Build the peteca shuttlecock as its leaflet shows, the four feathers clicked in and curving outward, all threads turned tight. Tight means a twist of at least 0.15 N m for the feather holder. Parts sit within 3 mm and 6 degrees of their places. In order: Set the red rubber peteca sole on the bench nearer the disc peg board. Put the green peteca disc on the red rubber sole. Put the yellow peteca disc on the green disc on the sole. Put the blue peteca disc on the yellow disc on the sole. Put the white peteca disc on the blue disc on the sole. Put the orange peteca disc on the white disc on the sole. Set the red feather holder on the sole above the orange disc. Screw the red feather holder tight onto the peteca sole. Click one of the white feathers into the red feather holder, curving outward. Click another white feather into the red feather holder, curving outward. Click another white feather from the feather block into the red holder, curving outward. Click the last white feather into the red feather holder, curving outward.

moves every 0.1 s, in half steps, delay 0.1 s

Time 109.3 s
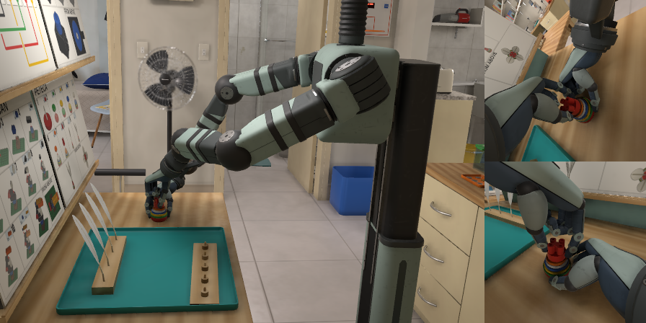C515 R445635595514570430402500480024t512514604i512565605m506538553r491537547e495547633 L446627592499600500586500450006t499474604i525447606m506462558r491465552e501565518

Lt496501499i504499499
L503500497t500503500i501497499
Lt506507500i494493500
Lt512508500i488492500
Lt514506500i486494500
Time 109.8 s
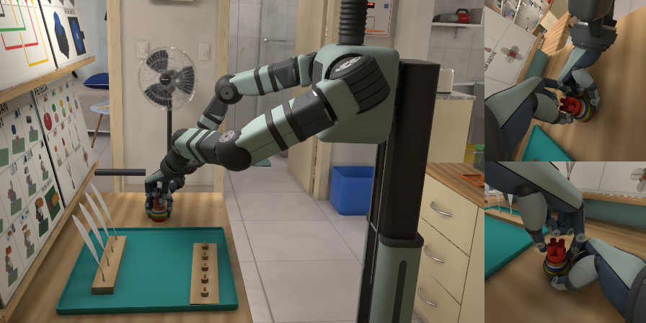C515 R445635595514570430402500480024t512514604i512565605m506538553r491537547e495547634 L446627592499600500586500450015t502479605i522441606m506462558r491465552e501566518

Lt510501500i491500500
Lt505494499i496507499
Lt502489498i499512498
Lt502488498i501512498
Lt499489498i502512498
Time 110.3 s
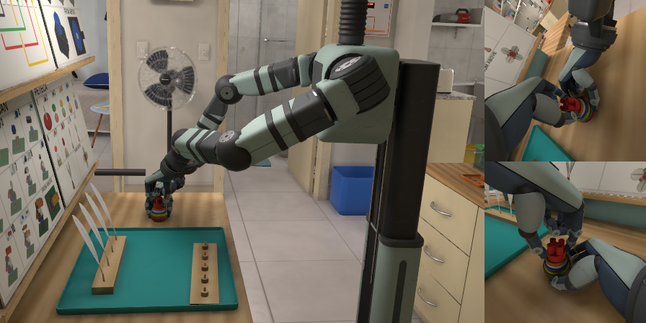C515 R445635595514570430402500480024t512514604i512565605m506538553r491537547e495547634 L446627592499600500586500450014t511479604i512442605m506462558r491465552e501566518

Lt498489498
Lt497489498i504512497
Lt497488498
Lt497487498i505513497
Lt497486498i503513497
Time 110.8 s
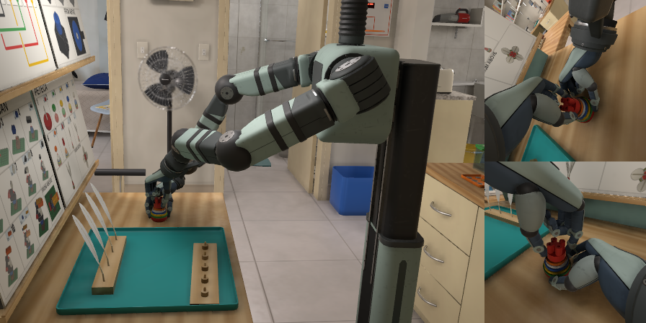C515 R445635595514570430402500480024t512514604i512565605m506538553r491537547e495547633 L446627592499600500586500450012t506478605i518443606m506462558r491465552e501566518

Lt498485498i502514497
Li501514496
Lt502486498
Lt496499500i503502500
Lt495502500i503499500
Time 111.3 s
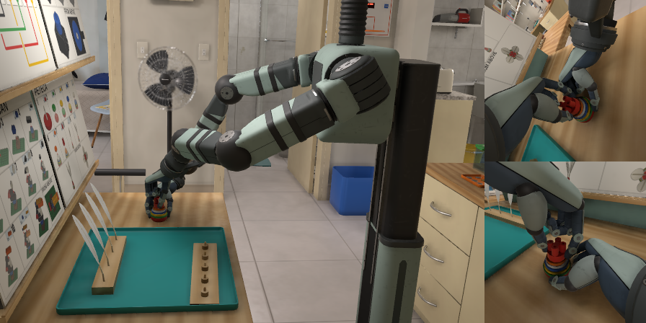C515 R445635595514570430402500480024t512514604i512565605m506538553r491537547e495547633 L446627592499600500586500450005t498473604i526448606m506462558r491465552e501566518

Lt497503500i501498500
Lt503505500i497495500
Lt510507500i490493500
Lt514507500i487493500
Lt512504499i489497499
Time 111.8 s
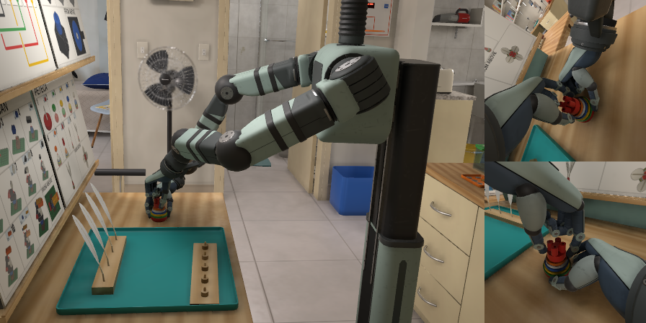C515 R445635595514570430402500480024t512514604i512565605m506538553r491537547e495547634 L446627592499600500586500450015t502479605i521441606m506462558r491465552e501566517

Lt507497499i494504499
Lt503491498i498510498
Lt502488498i501513498
Lt499489498
Lt498489498
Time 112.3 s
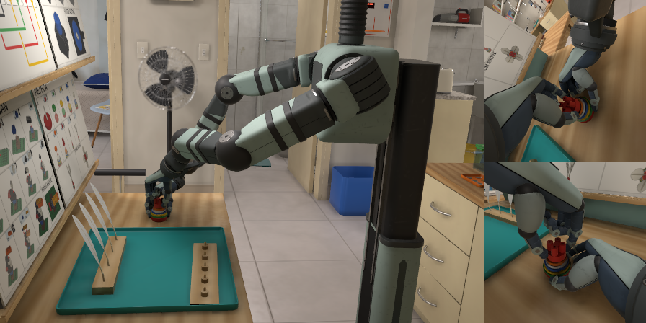C515 R445635595514570430402500480024t512514604i512565605m506538553r491537547e495547634 L446627592499600500586500450014t511479604i513442605m506462558r491465552e501566518

Lt498489498i503512497
Lt497488498i504512497
Lt497487498i505513497
Lt497486498i504513497
Lt498486498i502514497
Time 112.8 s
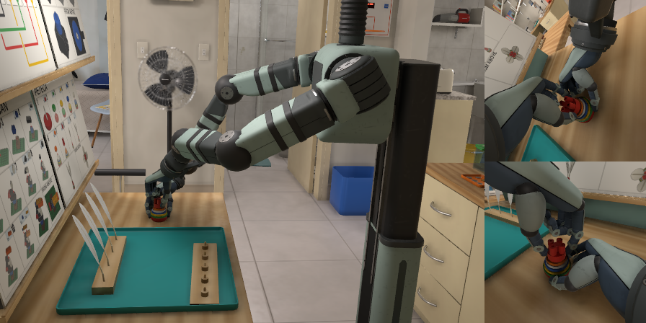C515 R445635595514570430402500480025t512514604i512565605m506538553r491537547e495547633 L446627592499600500586500450011t504477605i520444606m506462558r491465552e501566518

Lt500486499i501514497
Lt501486499i499514497
Lt497497500i503503500
Lt496500499i504500499
Lt497502499i503499499
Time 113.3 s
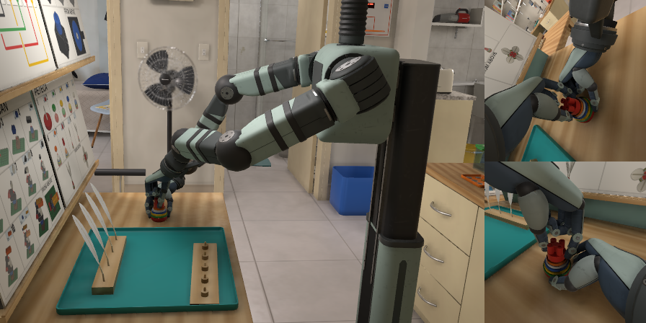C515 R445635595514570430402500480025t512514604i512565605m506538553r491537547e495547633 L446627592499600500586500450006t497473605i527448606m506462558r491465552e501566518

L501500498t501505500i499496500
Lt507508500i492493500
L503498499t513508500i487492500
Rt502518496i503481495 Lt513506500i487495500
Lt509500500i492501500
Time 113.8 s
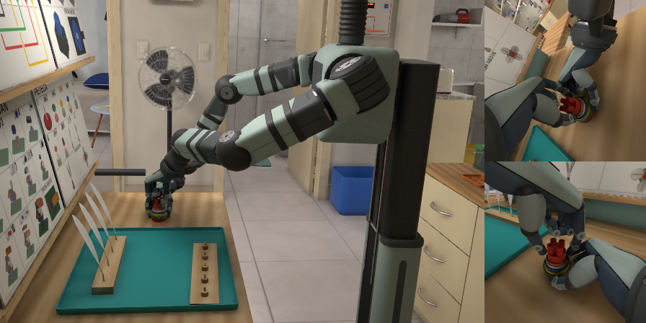C515 R445635595514570430402500480025t512514604i512565605m506538553r491537547e495547633 L446627592499600500586500450017t506481604i518440606m506462558r491465552e501566518

Lt504493499i497508499
Lt502487498i500513498
Lt499488498i501512498
hold
Lt498488498i503511497
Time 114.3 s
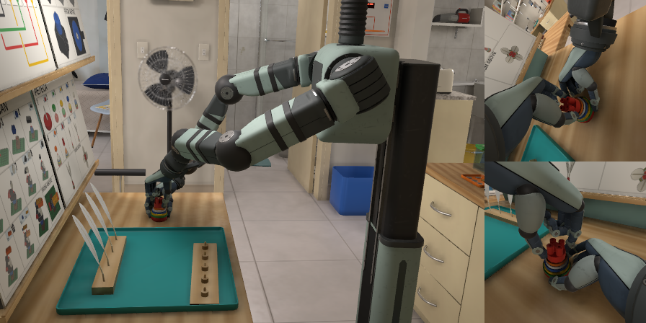C515 R445635595514570430402500480025t512514604i513564605m506538553r491537547e495547634 L446627592499600500586500450014t510479604i513443606m506462558r491465552e501566518

Lt498488498i504511497
Lt497487498i505512497
Lt497486498i504512497
Lt498485498i503513497
Lt499485498i501514497
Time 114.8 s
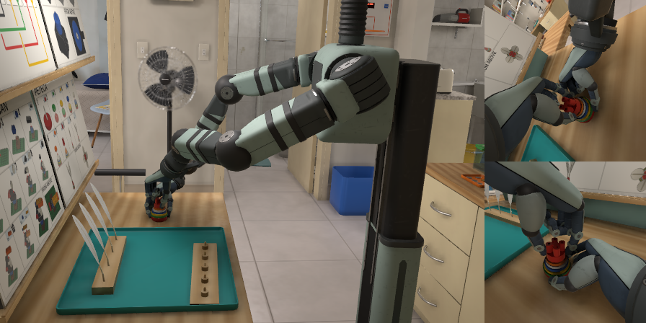C515 R445635595514570430402500480025t513514604i513564605m506538553r491537547e495547633 L446627592499600500586500450010t503477605i521445606m506462558r491465552e501566518

Lt501485498i500514497
Lt497496499i503504499
Lt496500500i503502499
Lt495502500i503500499
R503498499 Lt499503500i501497500
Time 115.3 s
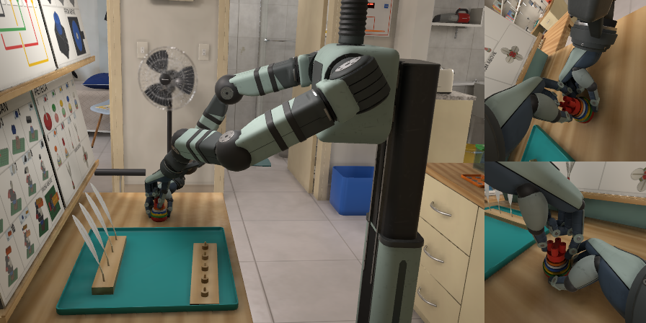C515 R445635595514570430402500480025t513514604i513564605m506538553r491537547e495547633 L446627592499600500586500450007t497474604i527447606m506462558r491465552e501566518

Lt505505500i495494500
Lt511507500i489492500
Lt514507500i486494500
Lt511503500i490499500
Lt506496499i495505499
